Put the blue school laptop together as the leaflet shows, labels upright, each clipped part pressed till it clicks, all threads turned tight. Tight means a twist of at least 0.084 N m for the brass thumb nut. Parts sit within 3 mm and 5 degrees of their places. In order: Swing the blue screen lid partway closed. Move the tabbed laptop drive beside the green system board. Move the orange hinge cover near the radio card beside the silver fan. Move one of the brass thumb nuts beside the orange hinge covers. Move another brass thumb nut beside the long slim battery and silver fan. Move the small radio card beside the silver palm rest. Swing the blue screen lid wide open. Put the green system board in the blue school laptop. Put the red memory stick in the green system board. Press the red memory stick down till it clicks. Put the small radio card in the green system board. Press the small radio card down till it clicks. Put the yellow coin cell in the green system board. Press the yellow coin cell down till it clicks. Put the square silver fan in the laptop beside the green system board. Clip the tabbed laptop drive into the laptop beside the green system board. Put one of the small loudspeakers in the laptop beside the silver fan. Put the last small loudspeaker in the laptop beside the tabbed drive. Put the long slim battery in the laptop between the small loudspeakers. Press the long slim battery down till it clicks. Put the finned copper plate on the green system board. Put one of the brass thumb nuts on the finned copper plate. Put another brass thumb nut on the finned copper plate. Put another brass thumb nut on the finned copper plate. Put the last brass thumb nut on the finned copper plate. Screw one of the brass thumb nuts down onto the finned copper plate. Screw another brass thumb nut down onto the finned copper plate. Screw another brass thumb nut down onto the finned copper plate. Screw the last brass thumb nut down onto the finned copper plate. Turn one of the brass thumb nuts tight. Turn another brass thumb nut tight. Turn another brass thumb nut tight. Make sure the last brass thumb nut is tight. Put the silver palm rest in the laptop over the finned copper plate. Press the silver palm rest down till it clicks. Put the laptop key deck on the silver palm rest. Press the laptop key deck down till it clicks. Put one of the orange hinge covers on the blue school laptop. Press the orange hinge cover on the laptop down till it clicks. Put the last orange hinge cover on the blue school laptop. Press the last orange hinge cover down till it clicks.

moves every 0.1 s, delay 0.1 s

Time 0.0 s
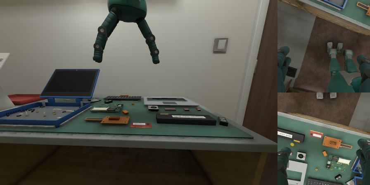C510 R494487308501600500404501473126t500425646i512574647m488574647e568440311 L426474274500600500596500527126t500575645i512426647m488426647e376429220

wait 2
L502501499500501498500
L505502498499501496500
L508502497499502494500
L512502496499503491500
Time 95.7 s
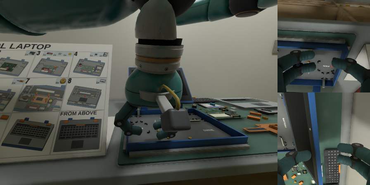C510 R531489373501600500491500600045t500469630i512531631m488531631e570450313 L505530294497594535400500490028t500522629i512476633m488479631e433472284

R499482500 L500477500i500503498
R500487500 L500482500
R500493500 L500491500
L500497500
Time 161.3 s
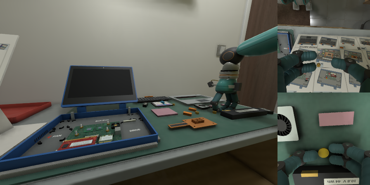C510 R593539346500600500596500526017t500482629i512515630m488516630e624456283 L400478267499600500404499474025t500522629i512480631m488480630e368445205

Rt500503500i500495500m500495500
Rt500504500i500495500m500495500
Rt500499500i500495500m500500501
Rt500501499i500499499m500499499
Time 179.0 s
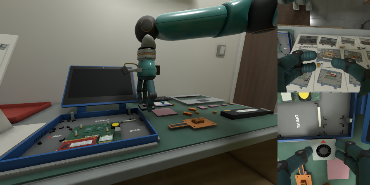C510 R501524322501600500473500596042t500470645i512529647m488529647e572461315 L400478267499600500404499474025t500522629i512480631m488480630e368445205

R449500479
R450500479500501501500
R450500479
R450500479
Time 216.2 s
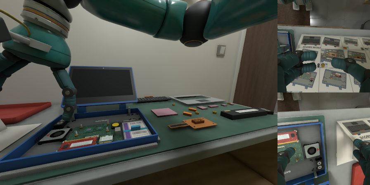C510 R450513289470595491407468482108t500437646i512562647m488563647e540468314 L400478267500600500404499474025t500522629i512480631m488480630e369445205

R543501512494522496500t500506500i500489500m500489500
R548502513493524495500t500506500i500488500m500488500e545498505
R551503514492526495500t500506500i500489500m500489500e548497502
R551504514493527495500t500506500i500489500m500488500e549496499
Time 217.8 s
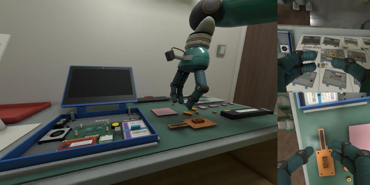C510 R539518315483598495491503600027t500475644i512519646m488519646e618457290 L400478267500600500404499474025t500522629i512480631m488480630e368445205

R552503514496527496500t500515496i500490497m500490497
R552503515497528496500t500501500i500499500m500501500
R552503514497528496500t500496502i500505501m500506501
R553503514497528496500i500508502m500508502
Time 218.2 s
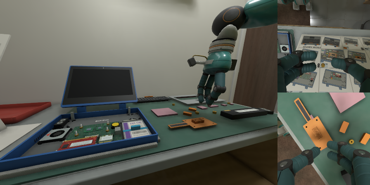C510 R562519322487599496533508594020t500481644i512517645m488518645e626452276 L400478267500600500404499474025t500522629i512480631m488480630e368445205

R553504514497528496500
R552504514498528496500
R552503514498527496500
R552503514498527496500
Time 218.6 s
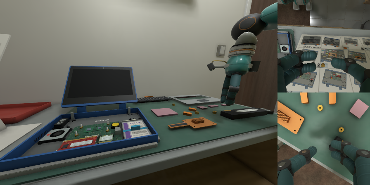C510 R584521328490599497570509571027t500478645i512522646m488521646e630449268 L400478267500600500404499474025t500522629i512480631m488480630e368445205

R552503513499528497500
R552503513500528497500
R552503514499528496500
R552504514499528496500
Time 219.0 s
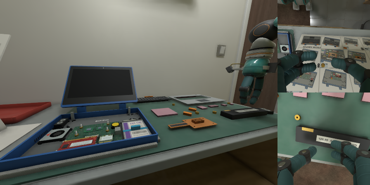C510 R607522335494600498593506535027t500478645i512522646m488522646e631448266 L400478267499600500404499474025t500522629i512480631m488480630e368445205

R551504513500528497500
R550503513500527497500
R547502513500525497500
R544503512500524497500
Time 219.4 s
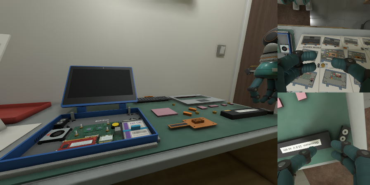C510 R629523341497600499600503495027t500478645i512522646m488522646e630450269 L400478267499600500404499474025t500522629i512480631m488480630e368445205

R534506509501519497500
R520511505501511498500
R509510502
R503505500500501499500
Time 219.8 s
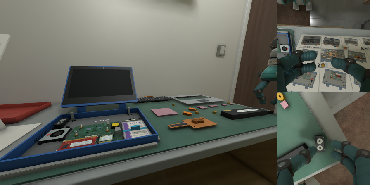C510 R639527344499600500597501476027t500478645i512522646m488522646e630453271 L400478267499600500404499474025t500522629i512480631m488480630e368445205

R500501500
hold
hold
hold
R495504503
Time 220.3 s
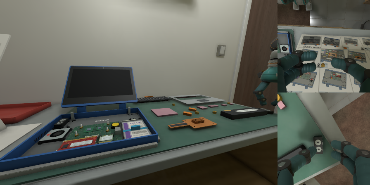C510 R639527344500600500597500475027t500478645i512522646m488522646e630454272 L400478267499600500404499474025t500522629i512480631m488480630e368445205

R491508505
R492511504500501500500
R495511502
R498511501
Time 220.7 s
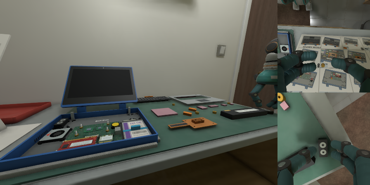C510 R637531346500600500597500475027t500478645i512522646m488522646e629456273 L400478267499600500404499474025t500522629i512480631m488480630e368445205

R500510501
R500506500
hold
hold
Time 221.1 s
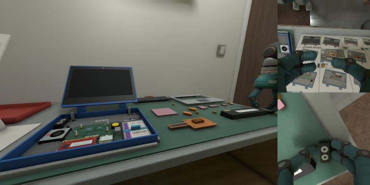C510 R636534346500600500597500474027t500478645i512522646m488522646e629457274 L400478267499600500404499474025t500522629i512480631m488480630e368445205

Rt500504500i500496500m500497500
Rm500496500
Rt500504500i500495500m500496500
Rt500504500i500495500m500496500
Rt500504500i500495500m500496500
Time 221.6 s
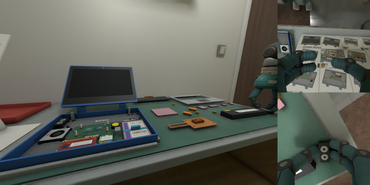C510 R636534346500600500597500474019t500482645i512518646m488518646e629457274 L400478267499600500404499474025t500522629i512480631m488480630e368445205

Rt500499500i500499500m500496500
Rt500502499i500498499m500499499
Rt500506497i500496498m500497498
Rt500510497i500494498m500496498
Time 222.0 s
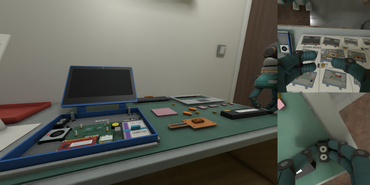C510 R636534346500600500597500474017t500482645i512516646m488517646e629457274 L400478267499600500404499474025t500522629i512480631m488480630e368445205

Rt500509497m500495498
hold
Ri500494498
hold
R500498500
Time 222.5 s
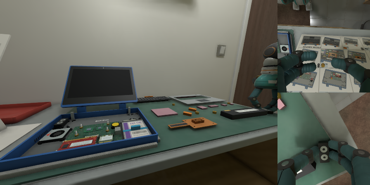C510 R636534346500600500597500474016t500483645i512516646m488517646e629457274 L400478267499600500404499474025t500522629i512480631m488480630e368445205

R500491500
R498482500
R488477502
R476476503
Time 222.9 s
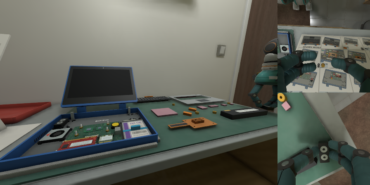C510 R634528346500600500597500475016t500483645i512516646m488517646e629455273 L400478267499600500404499474025t500522629i512480631m488480630e368445205

R462484506
R452494507
R447500508500500501500
R446500508
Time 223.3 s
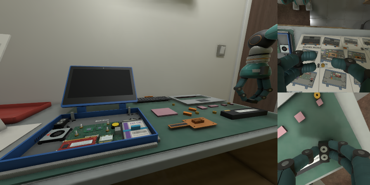C510 R615523348500600500597500475016t500483645i512516646m488517646e628455275 L400478267499600500404499474025t500522629i512480631m488480630e368445205

R445500507
R445501508
R446501508e486508521
R446500508
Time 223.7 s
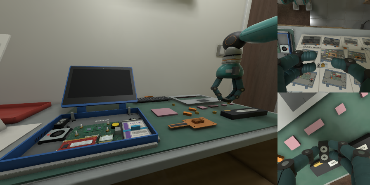C510 R591523351500600500597500475016t500483645i512516646m488517646e623459284 L400478267499600500404499474025t500522629i512480631m488480630e368445205

R446500507
R446501507
R446500507
R446500507
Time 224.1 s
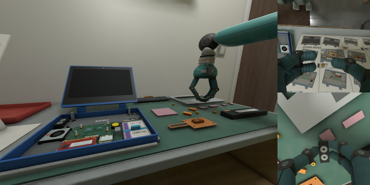C510 R567523354500600500597500475016t500483645i512516646m488517646e613464295 L400478267499600500404499474025t500522629i512480631m488480630e368445205

R446500507
R446500507e466507525
R446500508e463505524
R446500507e461505522
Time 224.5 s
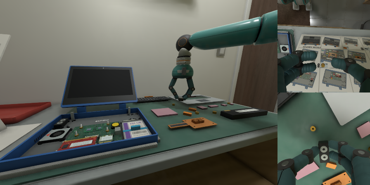C510 R543523357500600500597500475016t500483645i512516646m488517646e598467306 L400478267499600500404499474025t500522629i512480631m488480630e368445205

R447501507e460505519
R447500507
R451505506
R458510506
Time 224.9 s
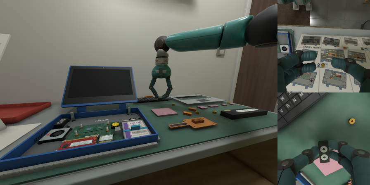C510 R521524360500600500597500475016t500483645i512516646m488517646e579470314 L400478267499600500404499474025t500522629i512480631m488480630e368445205

R475515504
R490516501
R498511500
hold
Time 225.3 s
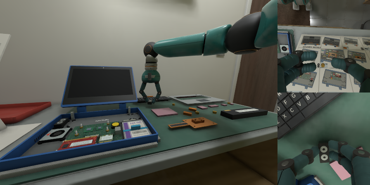C510 R513530361500600500597500474016t500483645i512516646m488517646e573473315 L400478267499600500404499474025t500522629i512480631m488480630e368445205

hold
hold
hold
R501502500
R500504500
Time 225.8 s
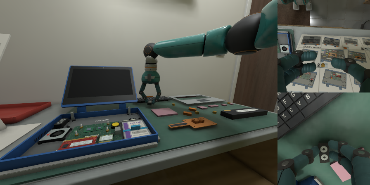C510 R513530361500600500597500475016t500483645i512516646m488517646e573473315 L400478267499600500404499474025t500522629i512480631m488480630e368445205

R500505500
R500505500
R500505500
R500505501
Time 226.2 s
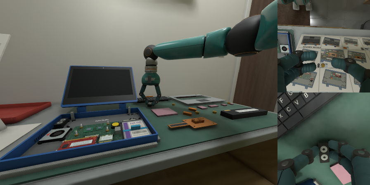C510 R514532361500600500597500475016t500483645i512516646m488517646e573475315 L400478267499600500404499474025t500522629i512480631m488480630e368445205

R500506501
R500506500499500500500
R500505500
R500500500500500500500
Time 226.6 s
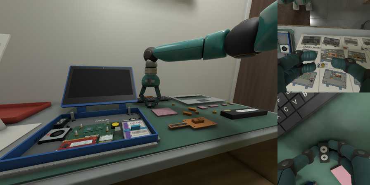C510 R513534361500600500597500475016t500484645i512516646m488517646e572476315 L400478267499600500404499474025t500522629i512480631m488480630e368445205

hold
hold
hold
hold
hold
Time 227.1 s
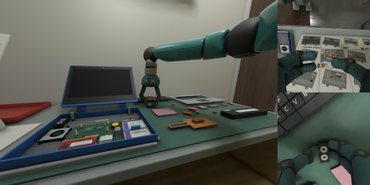C510 R513534361500600500597500475016t500484645i512516646m488517646e573475315 L400478267499600500404499474025t500522629i512480631m488480630e368445205

Rt500505498i500495498m500497499
Rt500501500i500499500m500499500
Rt500499500i500501500m500501500
Rt500498500i500503500m500502500
Rt500497500i500504500m500504500
Rt500497500
Rt500497500i500503500m500502500
hold
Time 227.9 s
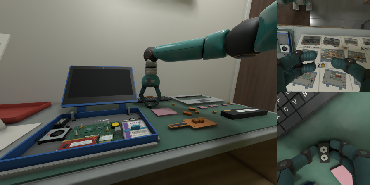C510 R513534361500600500597500475025t500479645i512521646m488521646e573475315 L400478267499600500404499474025t500522629i512480631m488480630e368445205

Rt500498500m500501500
Ri500501500
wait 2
R500496500
R500492500
R500491500
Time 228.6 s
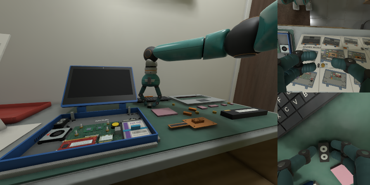C510 R514532361500600500597500475028t500477645i512522646m488522646e573475315 L400478267499600500404499474025t500522629i512480631m488480630e368445205

R500492500
R500495500
hold
hold
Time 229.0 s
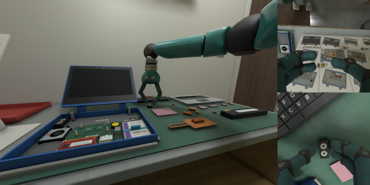C510 R514530361500600500597500475028t500477645i512522646m488522646e573474315 L400478267499600500404499474025t500522629i512480631m488480630e368445205

hold
Rt500492503i500508503m500508503
Rt500475506i500524505m500524505
Rt500461503i500539503m500541503
Rt500457497i500539498m500542498
Rt500471495i500530495m500530495
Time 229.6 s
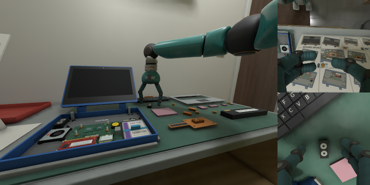C510 R514530361500600500597500475087t500447651i512551652m488552652e573474315 L400478267499600500404499474025t500522629i512480631m488480630e368445205

Rt500484496
Rt500494498
Rt500498499i500503499
R500498500t500504500i500497500m500496500
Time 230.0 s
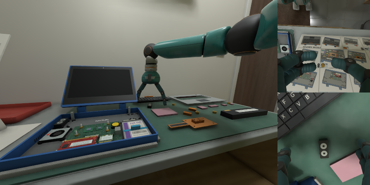C510 R514530361500600500597500475126t500425646i512573647m488573647e573474315 L400478267499600500404499474025t500522629i512480631m488480630e368445205

R500491500t500512500i500489500m500488500
R500484500500498500500i500489500m500488500
R500482500500486500500t500510499i500490499m500489499
R500484500500473500500t500507499i500490499m500489499
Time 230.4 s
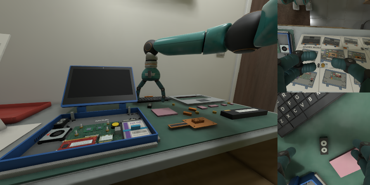C510 R514524361500600500599500483106t500437646i512561647m488560647e573471315 L400478267499600500404499474025t500522629i512480631m488480630e368445205

R500489500500466500500t500506500i500489500m500489500
R500493500500463500500t500506500i500488500m500488500
R500495500500462500500t500507500i500488498m500487495e500495500
R500495500500461500500t500508500i500488494m500488492e500494500
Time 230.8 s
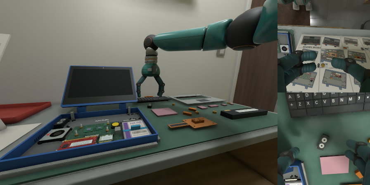C510 R513521361500600500593500537084t500445646i512547646m488545646e573469315 L400478267499600500404499474025t500522629i512480631m488480630e368445205

R500496500500461500500t500508500i500487488m500486485e500496500
R500497500500461500500t500509498i500488486m500489488
R500496500500461500500t500509494i500489490m500490492
R499496499500462500500t500509491i500490495m500491498
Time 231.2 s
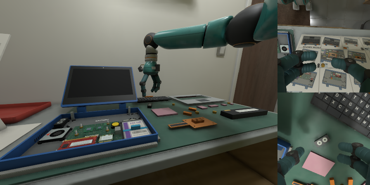C510 R513519361500600500556500583057t500456644i512530632m488529631e573468315 L400478267499600500404499474025t500522629i512480631m488480630e368445205

R498497498500462500500t500510488m500495500
R498498498500461500500t500511489m500496500
R499499498500461500500t500509493
R499501499500461500500t500507497i500499500e500497500
